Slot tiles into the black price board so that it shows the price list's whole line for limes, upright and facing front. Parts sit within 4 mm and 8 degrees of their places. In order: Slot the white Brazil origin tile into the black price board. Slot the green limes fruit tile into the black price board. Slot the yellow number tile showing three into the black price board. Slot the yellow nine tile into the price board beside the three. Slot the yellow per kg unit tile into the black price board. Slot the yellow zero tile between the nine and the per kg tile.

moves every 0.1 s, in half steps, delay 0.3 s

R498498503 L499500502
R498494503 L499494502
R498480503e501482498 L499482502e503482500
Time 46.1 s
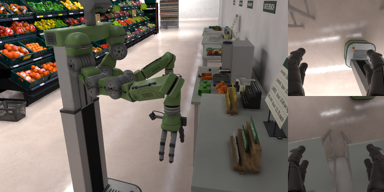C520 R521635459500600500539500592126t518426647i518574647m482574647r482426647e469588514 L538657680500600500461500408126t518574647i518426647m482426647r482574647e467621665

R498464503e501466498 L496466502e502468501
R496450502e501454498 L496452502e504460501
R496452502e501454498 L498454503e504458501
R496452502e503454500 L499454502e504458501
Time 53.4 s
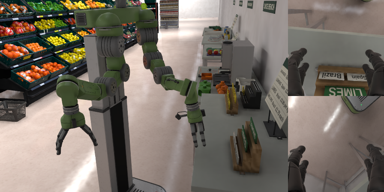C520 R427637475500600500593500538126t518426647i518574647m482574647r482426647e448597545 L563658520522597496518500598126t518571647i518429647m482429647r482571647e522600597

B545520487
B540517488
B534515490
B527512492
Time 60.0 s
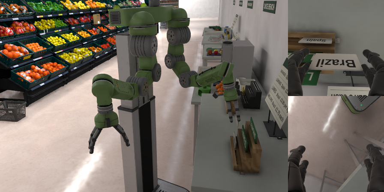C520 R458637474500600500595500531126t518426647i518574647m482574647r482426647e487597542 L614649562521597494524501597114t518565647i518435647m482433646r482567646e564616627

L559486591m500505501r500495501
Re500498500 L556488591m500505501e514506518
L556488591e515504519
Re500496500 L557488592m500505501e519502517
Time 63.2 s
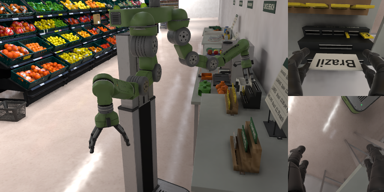C520 R459637474500600500595500531126t518426647i518574647m482574647r482426647e487597542 L686642701522598495524500597114t518565647i518435647m482434646r482566646e605603674

hold
Lm500509503
hold
hold
L499518502499500502500
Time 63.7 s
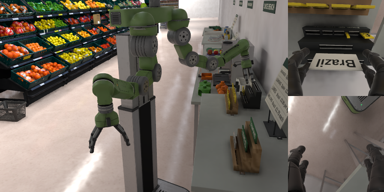C520 R459637474500600500595500531126t518426647i518574647m482574647r482426647e487597542 L686643701522598495524500597114t518565647i518435647m482434646r482566646e605603673

L500538503
L500540500497500500500r500491503
L500532500m500510502
L497522500500500500500
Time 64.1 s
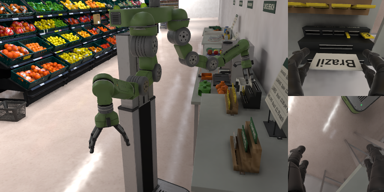C520 R459637474500600500595500531126t518426647i518574647m482574647r482426647e487597542 L686644700521598495524500597114t518565647i518435647m482434647r482566646e605603674

L496516502m500510501
L497512500r500490502
L497512500m500509501
L497516500
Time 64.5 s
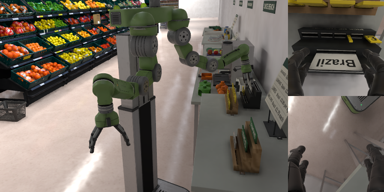C520 R459637474500600500595500531126t518426647i518574647m482574647r482426647e487597542 L686651701520598493524502597114t518565647i518435647m482434647r482566647e604605674

L498518499
L498516499r500490501
L497512500
L497508500r500490501
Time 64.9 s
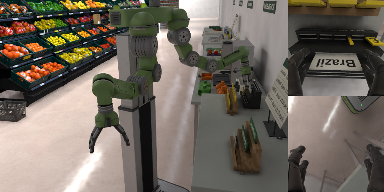C520 R459637474500600500595500531126t518426647i518574647m482574647r482426647e487597542 L686655701520598494524501597114t518565647i518435647m482434646r482566647e604607673

Lm500510502
hold
hold
L497498500t500506500i500494500m500504503r500496503
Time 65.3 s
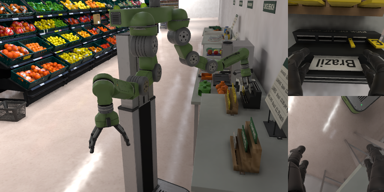C520 R459637474500600500595500531126t518426647i518574647m482574647r482426647e487597542 L686659701520598494524502597114t518565647i518435647m482434646r482566646e604608673

L497500500t500508500i500491499m500500503r500500503
L497498500t500507500i500492500m500498503r500502503
L497492500i500496500m500498502r500502502
L497482500t500501500m500497500r500503500
L497474500m500496498r500504498
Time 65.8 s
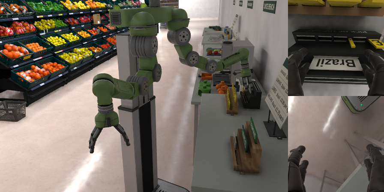C520 R459637474500600500595500531126t518426647i518574647m482574647r482426647e487597542 L686659701520598494524501597125t518571647i518430647m482433647r482567647e604608673

L497478500m500496498r500504498
Lr500504498
Lm500498499
hold
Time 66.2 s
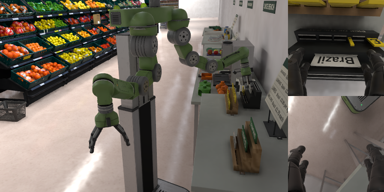C520 R459637474500600500595500531126t518426647i518574647m482574647r482426647e487597542 L686656701521598494523501597126t518574647i518426647m482429649r482570648e604607673

L497494500t500497500i500503500m500502500r500498500
L497472500t500491500i500509500m500508500r500492500
L498452496t500488500i500512500m500511500r500488500
L497452475498494499500t500489500i500511500m500510500r500489500
L496466446497488498500t500492499i500511499m500510499r500489499
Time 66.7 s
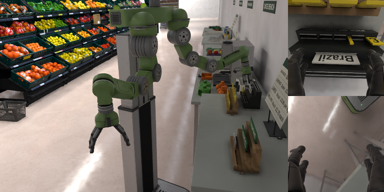C520 R459637474500600500595500531126t518426647i518574647m482574647r482426647e487597542 L686654700520598494524501597126t518573647i518426647m482427647r482573647e604606673

L494474420494482498500t500494500i500511500m500510500r500489500
L489476403494478498500t500495500i500511500m500510500r500489500
L485478395494478498500t500495500i500512500m500511500r500488500
L484480394491478498500t500493500i500512500m500511500r500488500
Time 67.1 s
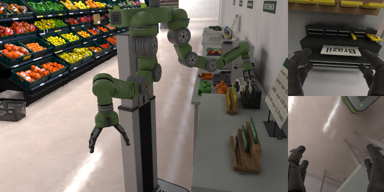C520 R459637474500600500595500531126t518426647i518574647m482574647r482426647e487597542 L686646697521597494520502598106t518561647i518439647m482438647r482561647e603605671

L481480394491476498500t500492500i500512500m500511500r500488500
L478482394491476498500t500491500i500512500m500511500r500488500
L475484395491478498500t500492500i500512500m500512500r500488500
L472486395491478498500t500492500i500512500m500512500r500488500
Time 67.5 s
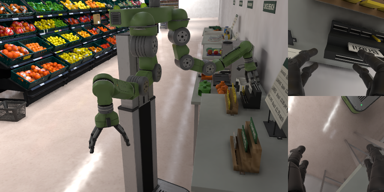C520 R459637474500600500595500531126t518426647i518574647m482574647r482426647e487597542 L683641673525597493502506600082t518553647i518455647m482453647r482546647e598608660

L470488396491476498500t500492500i500512500m500512500r500488500
L467488396490476497500t500488500i500512500m500513500r500488500e468508463
L466488397490478497500t500488500i500513500m500513500r500487500e471510465
L464488399491478498500t500488500i500507500m500513500r500493500
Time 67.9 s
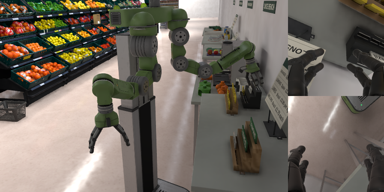C520 R458637474500600500595500531126t518426647i518574647m482574647r482426647e487597542 L678638653528596493487511599061t518544647i518467647m482464647r482534647e590610651

L463490398491478498500t500488500i500506500m500506500r500494500
L460492401490478497500t500488500i500504500m500505500r500496500
L459492403488478499500t500496500i500503499m500503499r500497499
L457492401488478499500t500497498i500509497m500509497r500491497
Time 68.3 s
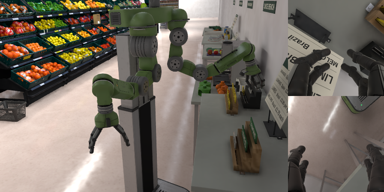C520 R458637474500600500595500531126t518426647i518574647m482574647r482426647e487597542 L670635627531595492468518593031t518529647i518482647m482480647r482518647e583611643

L456494403490478497500t500498500i500501500m500501500r500499500
L453496403490478497500t500498500i500501500m500502500r500499500
L451498404488478499500t500495499i500504498m500505498r500496498e484500472
L451496406488478499500t500491497i500512495m500512495r500488495e486498472
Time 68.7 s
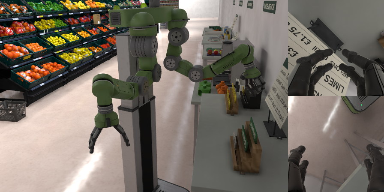C520 R458637474500600500595500531126t518426647i518574647m482574647r482426647e487597542 L661633605534593491453525585017t518520646i518486646m482486646r482514646e577611637

L450498408488478499500t500500501i500498501m500498501r500502501e488496470
L447500408488478499500t500500501i500499501m500499501r500501501e486494469
L445504407488478499500t500503502i500491504m500492503r500507503e487496467
L444504409488478499500m500495501e488496463
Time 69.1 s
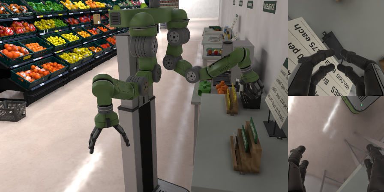C520 R458637474500600500595500531126t518426647i518574647m482574647r482426647e487597542 L650632583538592491440532573006t518514645i518492644m482492644r482508644e573610631

L443508410488480499500i500496501
L443510410487480497500i500498500
L442514412487478497500r500501500
L440518413488478499500
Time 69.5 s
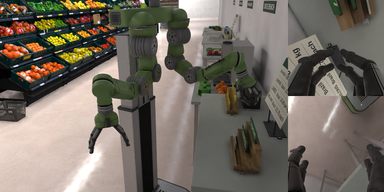C520 R458637474500600500595500531126t518426647i518574647m482574647r482426647e487597542 L638633563541591491429538559011t518515646i518487647m482488646r482512646e570609623

L441524416486480499500
L443532420486480499500
L451546426487480497500
L462556438488482499500
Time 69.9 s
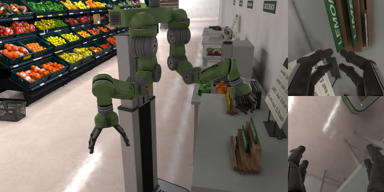C520 R458637474500600500595500531126t518426647i518574647m482574647r482426647e487597542 L625636543544589490421543543013t518515647i518486647m482486646r482514647e567607614

L481554463490486500500
L497544485493490499500
L501526498496496499500
hold
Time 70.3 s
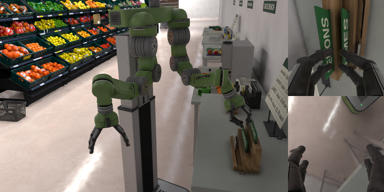C520 R458637474500600500595500531126t518426647i518574647m482574647r482426647e487597542 L614646526546588490416547527013t518515647i518486647m482486646r482514647e563606605

hold
hold
hold
hold
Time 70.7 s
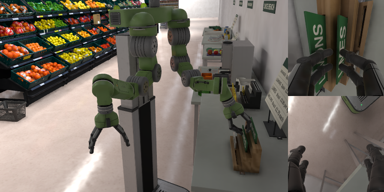C520 R458637474500600500595500531126t518426647i518574647m482574647r482426647e487597542 L614652524547587489415549521013t518515647i518486647m482486646r482514647e563608604

L502500504
hold
L502498504
hold
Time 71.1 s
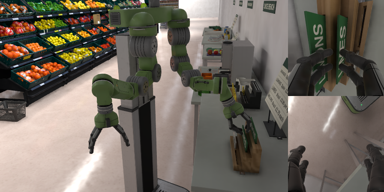C520 R458637474500600500595500531126t518426647i518574647m482574647r482426647e487597542 L614652524547587489415549522013t518515647i518486647m482486646r482514647e563608604

hold
hold
L498510503
L499522504499498502500
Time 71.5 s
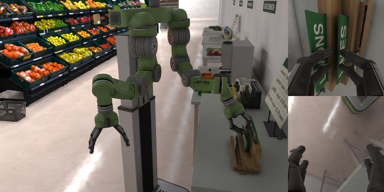C520 R458637474500600500595500531126t518426647i518574647m482574647r482426647e487597542 L614652524547587489415549522013t518515647i518486647m482486646r482514647e563608604

L499526504
L500520503
L499516502
L499512502
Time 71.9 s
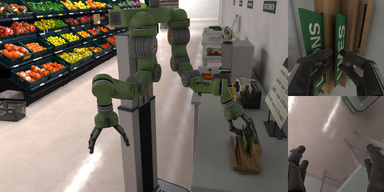C520 R458637474500600500595500531126t518426647i518574647m482574647r482426647e487597542 L614655524547588489415548521013t518515647i518486647m482486646r482514647e563609605

hold
L499502504
hold
hold
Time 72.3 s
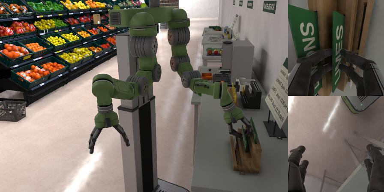C520 R458637474500600500595500531126t518426647i518574647m482574647r482426647e487597542 L614659524547588489415548521013t518515647i518486646m482486646r482514647e563610605

L502498501t500497500i500502500m500502500r500497500
L503496502t500495500i500504500m500504500r500495500
Lt500495500i500504500m500504500r500495500
L502498501t500495500i500504500m500504500r500495500
L502496501501500506500t500495500i500505500m500505500r500497500
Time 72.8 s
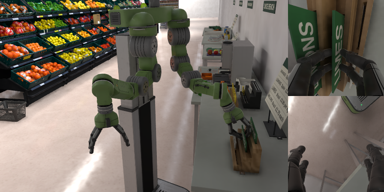C520 R458637474500600500595500531126t518426647i518574647m482574647r482426647e487597542 L614659524547588489415548521012t518514647i518487646m482486646r482514647e563610605

L500492503501500511500t500497499i500504499m500504499r500495498
L500486503504500518500t500494497i500509496m500509496r500490495
L499482504506500525500t500490494i500514492m500514492r500484492
L498478503506500528500r500486493
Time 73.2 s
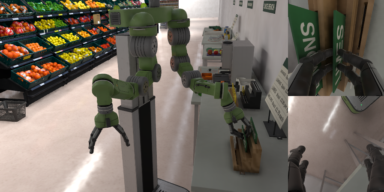C520 R458637474500600500595500531126t518426647i518574647m482574647r482426647e487597542 L615659524545588489414547521004t518510647i518489647m482489647r482510647e564609604

L498476503506500528500i500512494m500512494
L498470503504500518500i500511495m500511495
L498464503
L494462505
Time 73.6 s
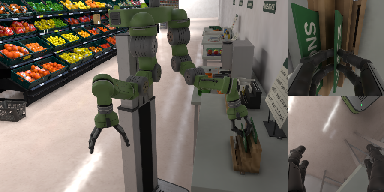C520 R458637474500600500595500531126t518426647i518574647m482574647r482426647e487597542 L614656524530595493408531522001t518509646i518492645m482492645r482508646e568603601

L491460508
L493462525e495498514
L495468546500500503500e495510529
L504474574
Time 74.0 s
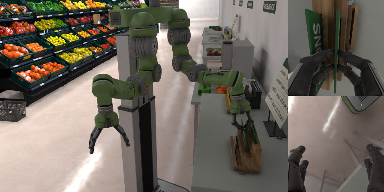C520 R458637474500600500595500531126t518426647i518574647m482574647r482426647e487597542 L614650524522597495405523523000t518509646i518492645m482492645r482508646e571598599

L515478595
L521482607
L524484607
L526486606
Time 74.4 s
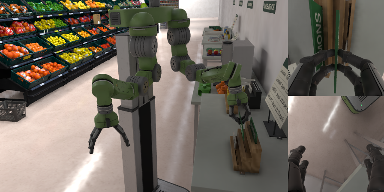C520 R458637474500600500595500531126t518426647i518574647m482574647r482426647e487597542 L613642533521598494405522523000t518509646i518492645m482492645r482508646e569600605

L529488606
L533490604
L536490604e492510549
L538492605503500502500e493510545
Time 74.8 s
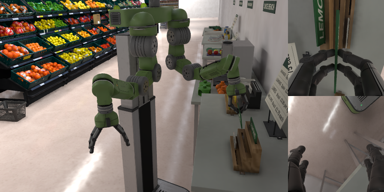C520 R458637474500600500595500531126t518426647i518574647m482574647r482426647e487597542 L617639553521598494405522523000t518509646i518492645m482492645r482508646e567603621

L538492605e494506541
L539492603502498501500i500510496m500510496r500486493e493504538
L539492603e494504531
Re500498500 L540492602e500506526
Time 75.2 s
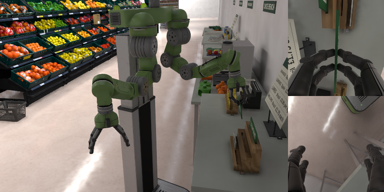C520 R458637474500600500595500531126t518426647i518574647m482574647r482426647e487597542 L625637574521598494405522523000t518509646i518492645m482492645r482508646e565605633

L543492601502500501500e507504521
L544494600
L546494601
L545494598
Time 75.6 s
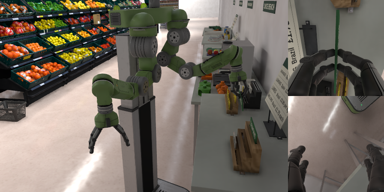C520 R458637474500600500595500531126t518426647i518574647m482574647r482426647e487597542 L635635599520598495405521523000t518509646i518492645m482492645r482508646e564606640

L547494597
L548494595
L549494596502500501500
L551496595
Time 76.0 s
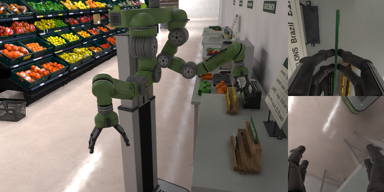C520 R458637474500600500595500531126t518426647i518574647m482574647r482426647e487597542 L646634620519598495405520523000t518509646i518492645m482492645r482508646e568606644

L552496596
L553494594
L553494592
L554496590503498500500
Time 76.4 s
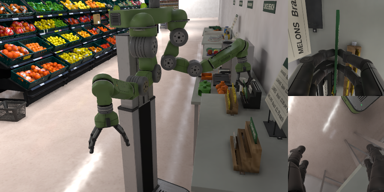C520 R458637474500600500595500531126t518426647i518574647m482574647r482426647e487597542 L655633638518598495404518523000t518509646i518492645m482492645r482508646e576604648

L556496591
L559496591
L557496590501500498500
L558496588
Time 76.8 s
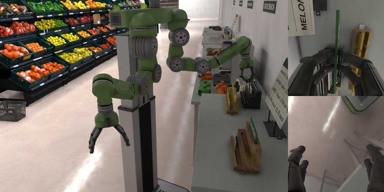C520 R458637474500600500595500531126t518426647i518574647m482574647r482426647e487597542 L669632660517598495404518523000t518509646i518492645m482492645r482508646e588601654

L562498586t500490495i500509497r500485493
L562498581501500498500
L556498574
L546500555
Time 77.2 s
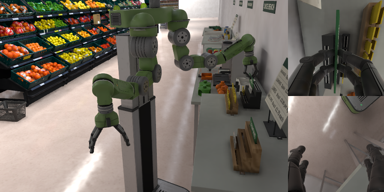C520 R459637474500600500595500531126t518426647i518574647m482574647r482426647e487597542 L682632680516599495404517523000t518509646i518492645m482492645r482508646e602595663

L532502537
L515500517
L503498502
hold
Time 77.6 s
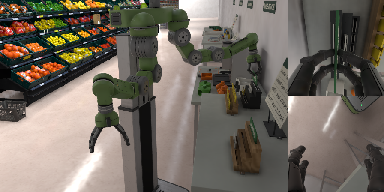C520 R459637474500600500595500531126t518426647i518574647m482574647r482426647e487597542 L695632696516599495404517523000t518508646i518492645m482492645r482508646e614587673

hold
hold
hold
hold
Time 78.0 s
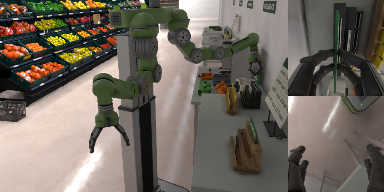C520 R459637474500600500595500531126t518426647i518574647m482574647r482426647e487597542 L697633698517598496404517523000t518508646i518492645m482492645r482508646e616585674

L497498498
hold
L497498498
hold
hold
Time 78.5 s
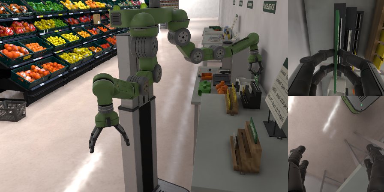C520 R459637474500600500595500531126t518426647i518574647m482574647r482426647e487597542 L697633698517598496404517523000t518508646i518492645m482492645r482508646e616586674

L500510500502498507500
L501522498504498511500
L501524498502500507500
L501522498
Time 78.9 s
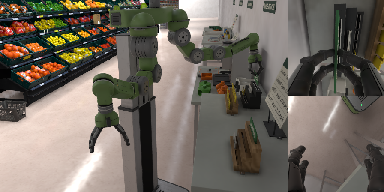C520 R459637474500600500595500531126t518426647i518574647m482574647r482426647e487597542 L697633698516599496404517523000t518508646i518492645m482492645r482508646e616586674

L499514502
L497510500
L497510500
L497512500
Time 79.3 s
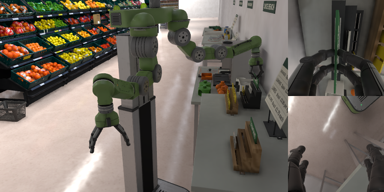C520 R459637474500600500595500531126t518426647i518574647m482574647r482426647e487597542 L698639697511599497403512523000t518508646i518492645m482492645r482508646e618585673

L500512500502500504500
L501518498501500508500
Li500511496
hold
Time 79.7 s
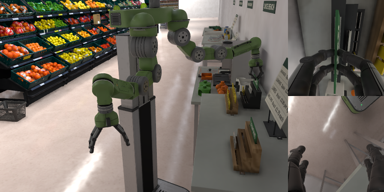C520 R458637474500600500595500531126t518426647i518574647m482574647r482426647e487597542 L698641698512599498403512523000t518508645i518492646m482492645r482508646e618586673

hold
Lt500493497i500512494m500512495r500488494
hold
L492502501498500499500
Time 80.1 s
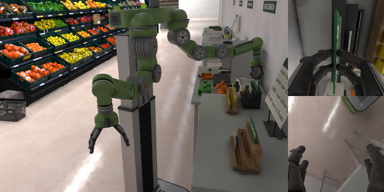C520 R458637474500600500595500531126t518426647i518574647m482574647r482426647e487597542 L699641697509600498403509523000t518507645i518491646m482491646r482507645e620583673

L489490501498500496500
L492486501499500494500
L496484502
hold
